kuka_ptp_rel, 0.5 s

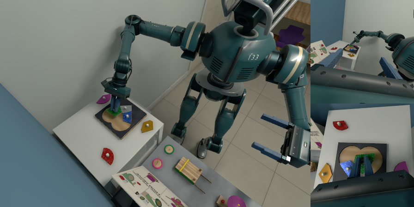R joints 62 93 -68 115 -107 53 29, 456 -441 952, 56 1 -83, 0 -100 -1, 12. L joints 43 30 -7 98 -57 89 -43, 435 135 1155, -15 -99 -7, -99 15 4, 110. Torso joints 379. Base. Camera 814 -81 1619, -56 -23 -79, -42 91 3

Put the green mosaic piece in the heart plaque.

R: PTP_REL {A1 -2.37, A2 1.81, A3 -2.18, A4 1.13, A5 -6.82, A6 -1.92, A7 10.16}
R: GRIP(0.0)
